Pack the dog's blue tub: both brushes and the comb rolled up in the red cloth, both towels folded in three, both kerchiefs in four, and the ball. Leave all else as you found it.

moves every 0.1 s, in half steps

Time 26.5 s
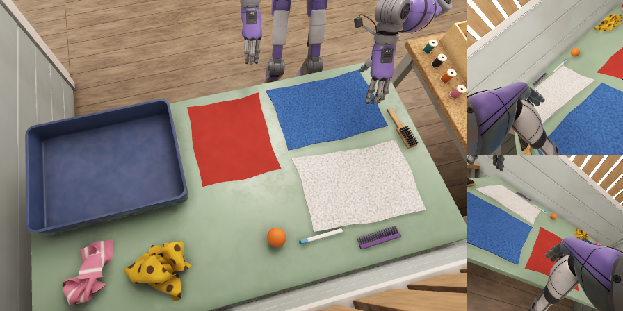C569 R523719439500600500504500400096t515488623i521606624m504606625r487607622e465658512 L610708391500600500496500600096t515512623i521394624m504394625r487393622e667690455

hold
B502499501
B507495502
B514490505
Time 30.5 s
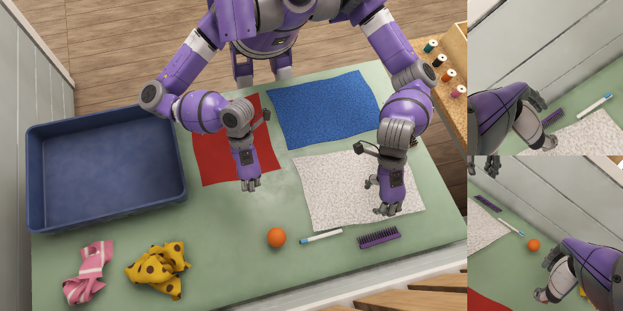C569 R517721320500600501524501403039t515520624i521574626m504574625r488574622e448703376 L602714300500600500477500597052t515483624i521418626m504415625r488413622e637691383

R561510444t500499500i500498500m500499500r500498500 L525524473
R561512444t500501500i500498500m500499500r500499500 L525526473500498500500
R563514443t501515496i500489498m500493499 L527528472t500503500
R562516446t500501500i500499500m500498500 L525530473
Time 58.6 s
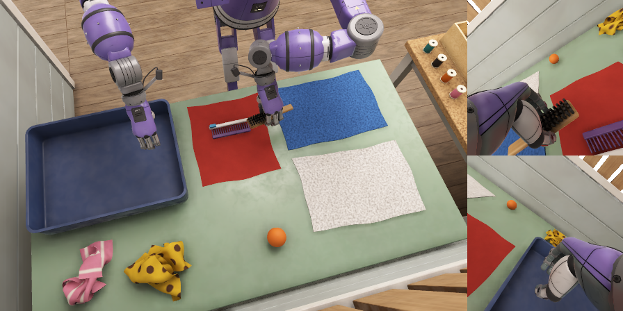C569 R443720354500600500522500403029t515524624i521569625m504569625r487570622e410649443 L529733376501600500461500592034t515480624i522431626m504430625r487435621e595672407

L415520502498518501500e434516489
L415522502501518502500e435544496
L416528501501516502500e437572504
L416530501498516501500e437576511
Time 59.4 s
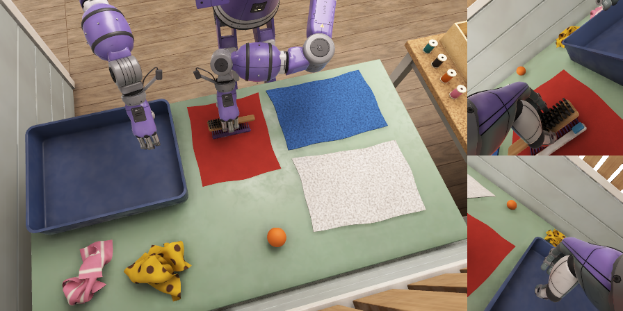C569 R443719354500600500523500403029t515524624i521569625m504569625r487570622e410649443 L497743377500600500480500598034t516480624i522431626m504430625r487435621e568692409

hold
hold
hold
hold
L499514496e499518506
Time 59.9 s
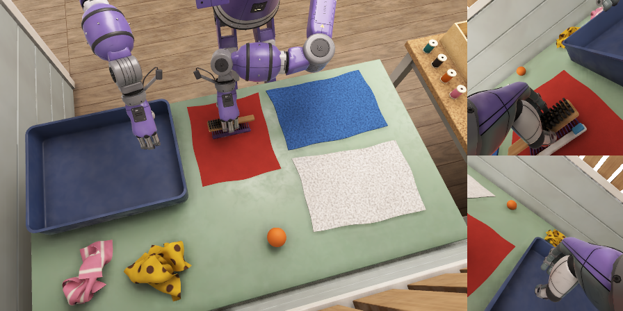C569 R443719354500600500522500403029t515524624i521569625m504569625r487570622e410649443 L497743377500600500480500598034t516480624i522431626m504430625r487435621e568692409

L499528488e498534511
L498534489500502500500e498530511
L498528494
L501522497
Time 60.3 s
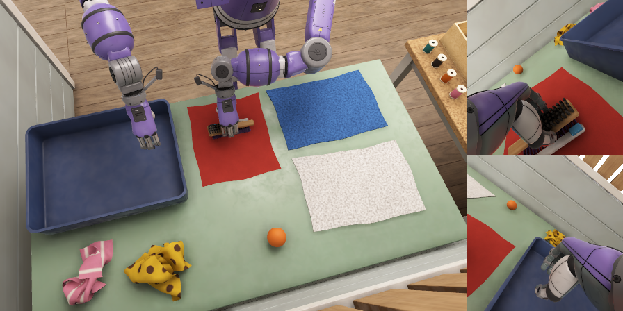C569 R443719354500600500523500403029t515524624i521569625m504569625r487570622e410649443 L497749375500600500481500598034t516480624i522431626m504430625r487435621e568698411

L502518499e498520508
L500514500e498524511
L500512500e497520509
L500508500
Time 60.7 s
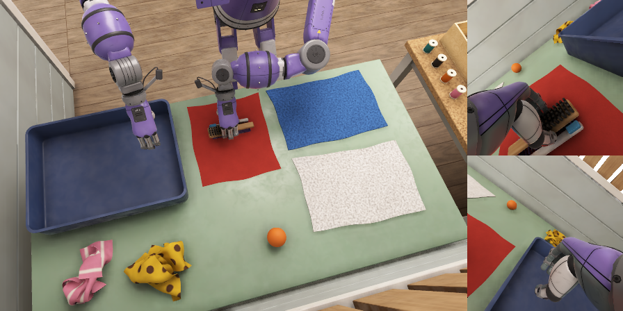C569 R443719354500600500523500403029t515524624i521569625m504569625r487570622e410649443 L497753375500600500481500598034t516480624i522431626m504430625r487435621e567702413

hold
hold
hold
Lt500486498i499509498m500505499r500501500
Lt499500500i500501500m500501500r500501500
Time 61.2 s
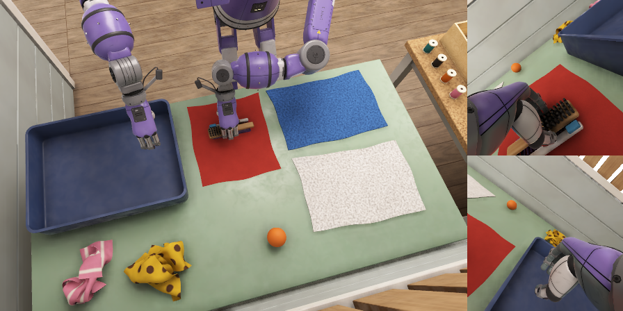C569 R443719354500600500523500403029t515524624i521569625m504569625r487570622e410649443 L497753375500600500481500598035t516481624i521430626m504430626r487435621e567702413

Lt500501500i500499500m500499500r500499500
Lt500501500i500498500m500498500r500498500
Lt500501500i500498500m500497500r500496500
Lt500502500i500497500m500497500r500496500
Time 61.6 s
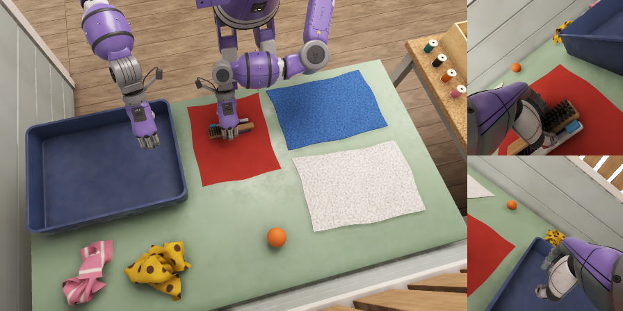C569 R443719354500600500523500403029t515524624i521569625m504569625r487570622e410649443 L497753375500600500481500598040t516483625i522428626m504428626r487432621e567702413

Lt500506500i500491500m500492500r500488500
Lt500509500i500488500m500488500r500486501
Lt500506500r500487500
Lr500493500
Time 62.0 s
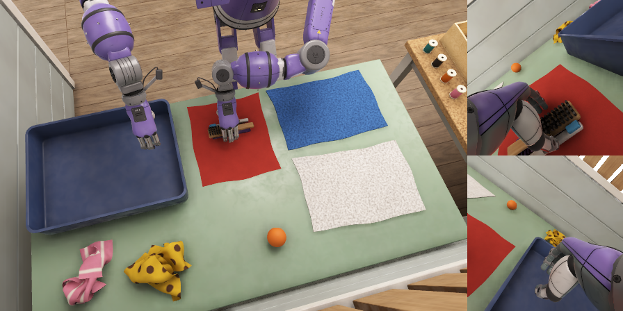C569 R443719354500600500523500403029t515524624i521569625m504569625r487570622e410649443 L497753375500600500481500598060t515491625i522416626m504416626r487417621e568702413

hold
hold
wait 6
L500486500
L500472500
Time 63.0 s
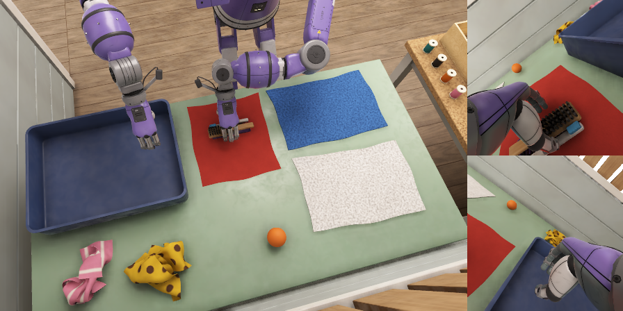C569 R443719354500600500523500403029t515524624i521569625m504569625r487570622e410649443 L497751375500600500481500598061t516491625i522416626m504415626r487415621e568702413

L501464502
L506460501
L519452507500498500500
L535444513500496500500e532466483
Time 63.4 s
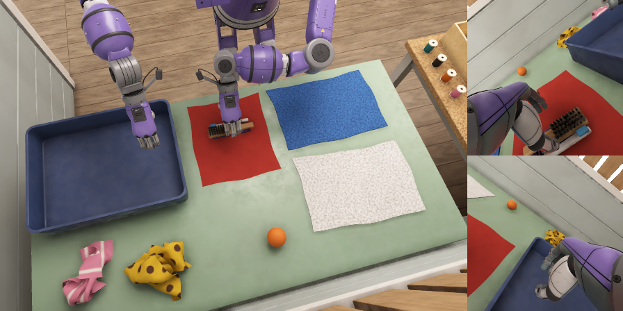C569 R443719354500600500523500403029t515524624i521569625m504569625r487570622e410649443 L500741376500600500480500598061t516491625i522416626m504415626r487415621e570699411

L543440517500494500500e540444478
L544444519502494499500e540438478
L528466513e525460488
L509488503
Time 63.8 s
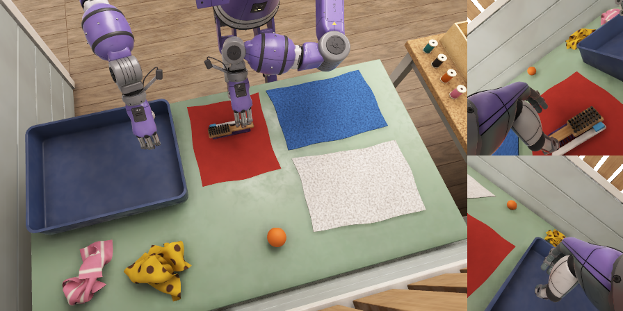C569 R443719354500600500523500403029t515524624i521569625m504569625r487570622e410649443 L507732379500600500477500597061t516491625i522416626m504415626r487415621e577689407

hold
hold
L500500500
B500497500
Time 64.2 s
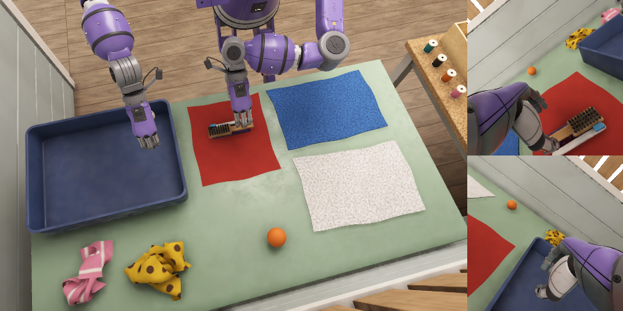C569 R443719354500600500523500403029t515524624i521569625m504569625r487570622e410649443 L507732379500600500477500597061t516491625i522416626m504415626r487415621e577688407

B501492500
B501486501
B501481501
B502476501
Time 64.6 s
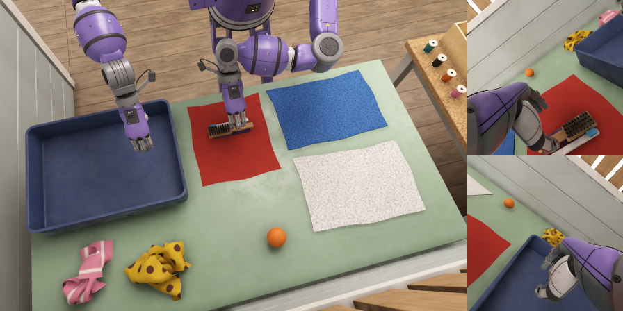C569 R437719352500600500523500403029t515524624i521569625m504569625r487570622e405649442 L501732377500600500477500597061t516491625i522416626m504415626r487415621e572688406

B502472501
B502469501
B502466502
B503465502
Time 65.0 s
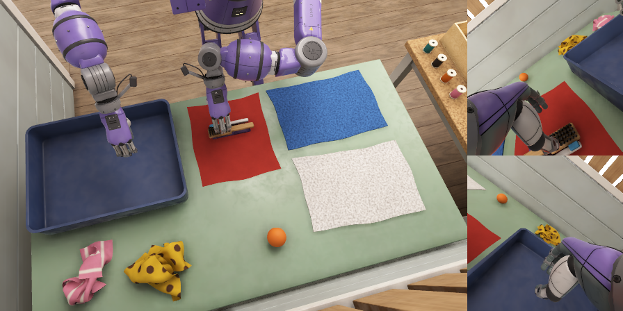C569 R426719348500600500523500403029t515524624i521569625m504569625r487570622e393649437 L490732374500600500477500597061t516491625i522416626m504415626r487415621e560688402

B503464501
R502500499 B502464501
L500500500 B502466502
B502468502
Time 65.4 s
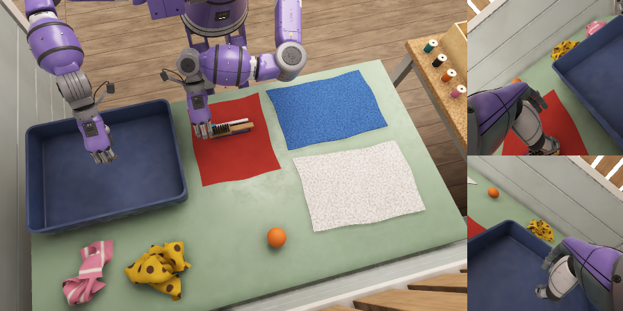C569 R410720342500600500524500403029t515524624i521569625m504569625r487570622e378649432 L474732369500600500476500597061t516491625i522416626m504415626r487415621e545688398

B502471501
B502475501
B502479501
B501484501
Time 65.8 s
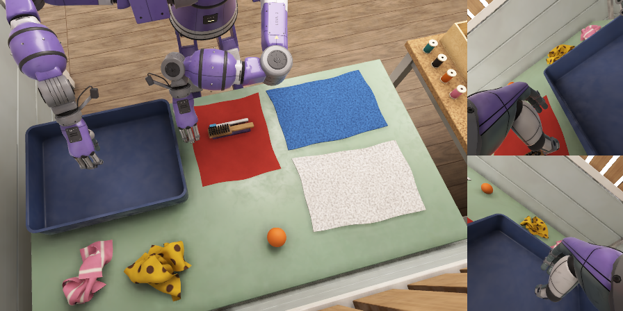C569 R400720339500600500524500403029t515524624i521569625m504569625r487570622e367649428 L464732365500600500476500597061t516491625i522416626m504415626r487415621e535688394

B500489500
B500495500
hold
hold
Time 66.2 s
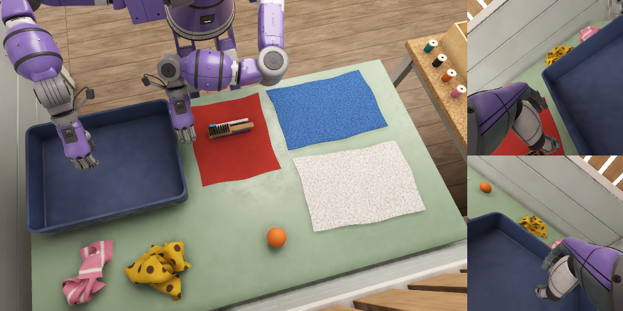C569 R398719338500600500524500403029t515524624i521569625m504569625r487570622e364649428 L463732365500600500476500597061t516491625i522416626m504415626r487415621e532688394

hold
hold
R520500523500486500500t500499500i500501500m500502500r500501500 L519500511500514500500t499498500i499499500m500501500r500501500
R543500546500472500500t500496500i500504500m500505500r500504500 L543500521500530500500t499492500i499504500m500507500r500507500
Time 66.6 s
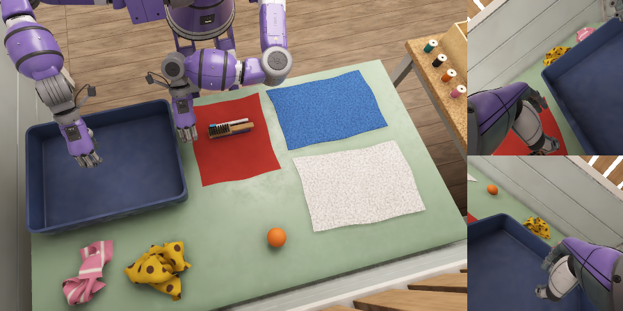C569 R401720342500600500531500405031t515524624i521570625m504570625r487570622e365648428 L465732366500600500483500599059t515490625i521415626m504416626r487416621e535688394

R551498555500468500500 L554500526500534500500t500489500i500510500m500511500r500510500
R550500553500468500500t500497500 L550500527500534500500t500496500m500506500r500505500
R549502551500466500500 L548502528502534499500t500497499i500504499m500505499r500504500e582490517
R550504553502466499500 L551502529502534499500i500503499m500502499e582488522
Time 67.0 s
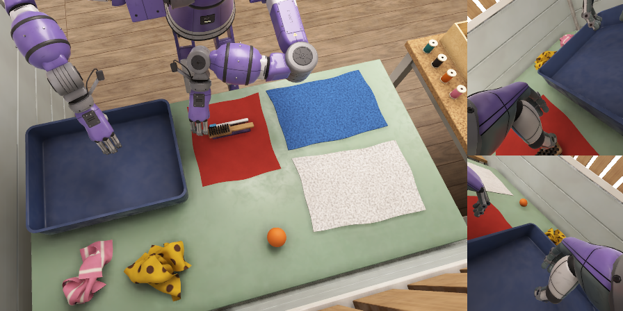C569 R412720353500600499554499416038t515521624i521573625m504574625r487574622e365644433 L477732372500600500509500600042t515482624i521425625m504425625r487424621e553687397

R555502552502466499500 L551502529500534500500t501490499i500506499m500504499e581490527
R554502551502468499500 L547502531501534502500t500501500i499500500m499500500
R552502549500468500500 L546502529503534501500t500492499i500505499m500503500
R554504548500466500500 L547502531502534499500t500503501i500498501m500499501
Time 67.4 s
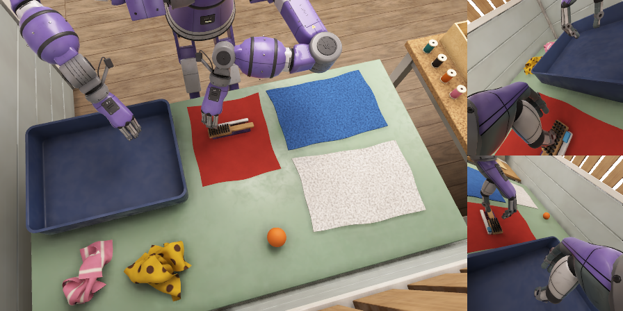C569 R424720364500600499573499432038t515521624i521573625m504574625r487574622e365644435 L487733379500600500535500594033t515476624i521429625m504428625r487426621e570686404

R555504545503466501500 L547502531500534500500t500502501
R556504547503466501500 L547504531500534500500i500497500
R556506544500466500500 L547506531502534499500e567480553
R557508541500466500500 L546506532502534499500e561476555
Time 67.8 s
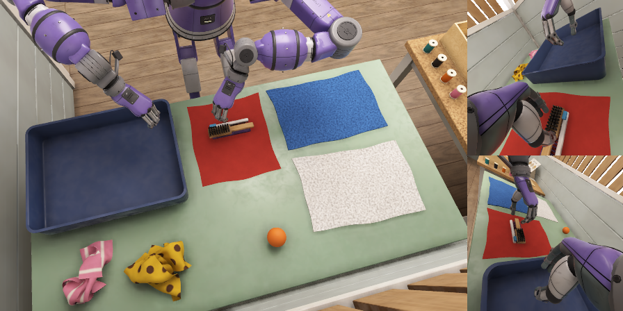C569 R437721374500600499588500453038t515521624i521573625m504574625r487574622e364648432 L498733386501600500558500581038t515480625i521426625m504426626r487426621e585683414

R555508538502466499500 L542508530501534502500
R555510535502466499500 L542510530501534502500
R554514533500466500500 L541510528502534499500
R554516533500466500500 L541510528502534499500
